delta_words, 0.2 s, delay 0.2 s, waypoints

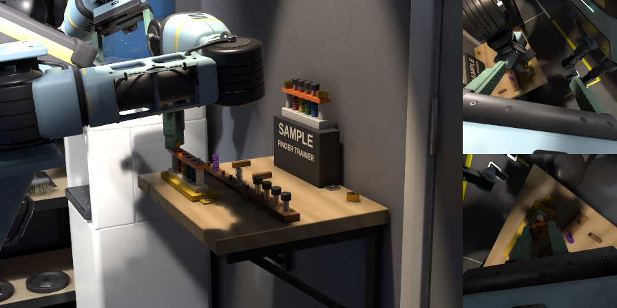R -121 362 1489, 0 100 0, 34 0 94, 28. L -228 183 1614, 14 61 -78, -91 38 14, 110. Camera 443, -1 25 97, 100 2 0

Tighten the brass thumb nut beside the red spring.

R up 1 away 1 ccw 52 L right 0
